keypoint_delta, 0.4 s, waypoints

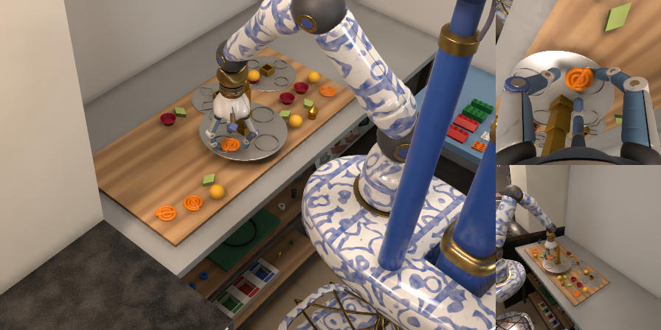R -2 1112 1209, 0 100 -1, -89 1 45, 60, tips 0 -39 147, 33 19 147, -33 19 146. Base. Camera 1188, 3 71 71, 100 -4 0

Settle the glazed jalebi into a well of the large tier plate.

R501512500495500502503499498t500502500i499499500m501499500 B500500500
